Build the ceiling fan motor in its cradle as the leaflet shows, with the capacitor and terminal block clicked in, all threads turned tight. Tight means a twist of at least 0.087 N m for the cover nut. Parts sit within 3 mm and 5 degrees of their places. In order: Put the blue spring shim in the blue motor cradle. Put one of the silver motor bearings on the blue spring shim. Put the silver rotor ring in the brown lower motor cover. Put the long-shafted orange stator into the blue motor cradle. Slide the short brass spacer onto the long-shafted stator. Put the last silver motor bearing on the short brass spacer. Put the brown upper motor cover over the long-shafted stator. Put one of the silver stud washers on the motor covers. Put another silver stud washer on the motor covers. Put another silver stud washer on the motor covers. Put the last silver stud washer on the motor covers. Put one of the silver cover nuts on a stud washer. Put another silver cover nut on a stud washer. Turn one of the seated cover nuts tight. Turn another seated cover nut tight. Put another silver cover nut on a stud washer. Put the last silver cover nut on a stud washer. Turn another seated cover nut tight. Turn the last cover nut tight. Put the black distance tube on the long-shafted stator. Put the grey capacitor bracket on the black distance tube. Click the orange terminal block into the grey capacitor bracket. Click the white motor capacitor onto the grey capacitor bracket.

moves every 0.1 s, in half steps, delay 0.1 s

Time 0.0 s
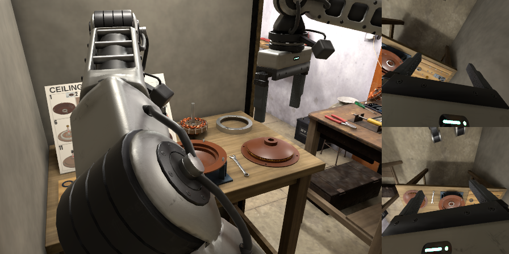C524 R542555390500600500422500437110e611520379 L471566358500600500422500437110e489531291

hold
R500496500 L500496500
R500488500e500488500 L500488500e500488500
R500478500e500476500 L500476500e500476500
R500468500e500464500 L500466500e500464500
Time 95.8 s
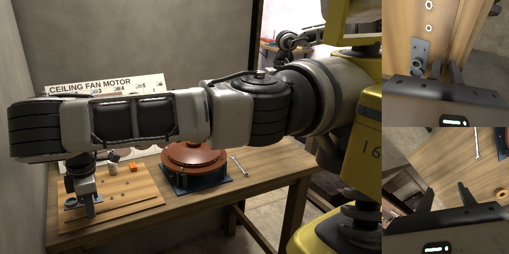C524 R572588484500600500401500489058e642518473 L429630399500600500541500409021e448540339

L500500500500500500487
hold
hold
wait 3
L503474503
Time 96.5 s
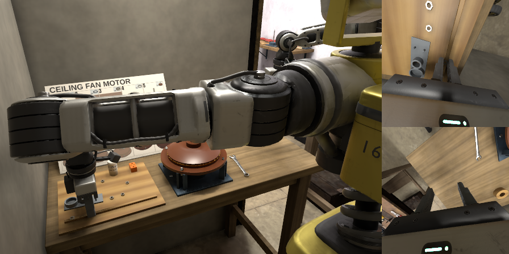C524 R573588484500600500401500489058e642518473 L429630399500600500541500409011e448540339

L510448509500498500500
L530438530500490500500
L553442552500484500500
L568452565500482500500e495482542
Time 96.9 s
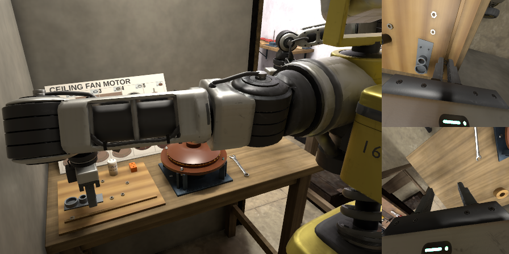C524 R573587484500600500401500489058e642518473 L433622402500600500544500410011e448538337

L574462572500480500500e493482555
L577468575500478500500e495480568
L577470575500476500500
L577470575500476500500
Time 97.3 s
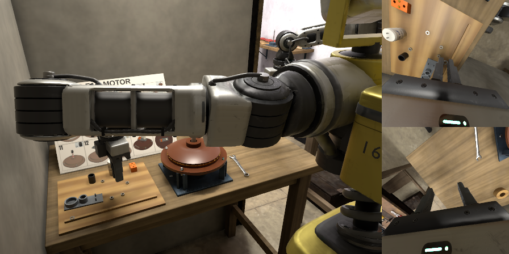C524 R572588484500600500401500489058e642519473 L450612419499600500559500419011e447533353

L578472573501478498500
L578472573501478498500
L577470575500478500500
L577470575500478500500
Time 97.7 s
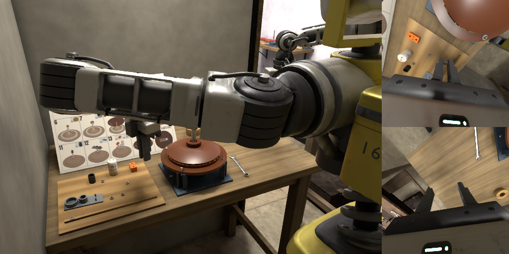C524 R572587484500600500401500489058e642519473 L465606433500600500570500429011e449531365

L577474575501478498500e532478585
L577480575500478500500e539480588
L578486577502476501500
L580496578502476501500
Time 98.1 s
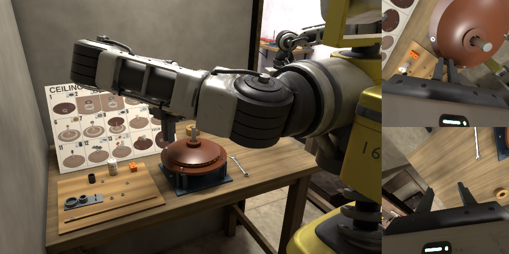C524 R572587484500600500401500489058e642519473 L481601449500600499581500441011e455527385

L579508575500478500500
L575524574500478500500
L569536568502480501500
L555538553503484499500
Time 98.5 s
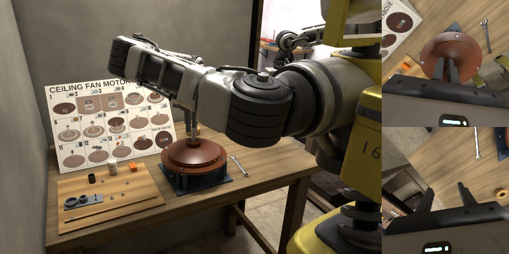C524 R573588484500600500401500489058e642519473 L498602465500600499590500456011e468529403

L537530537503490499500
L519518519
L506506506500498500500
hold
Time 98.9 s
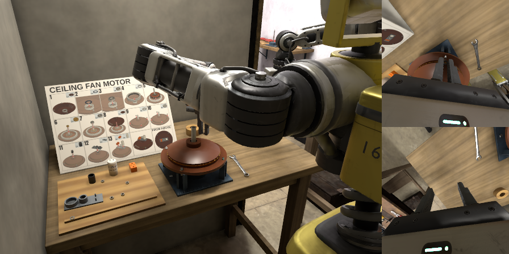C524 R572588484500600500401500489058e642519473 L507609474500600500593500463011e477534411

hold
hold
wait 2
L498516499
L496530499502500501500
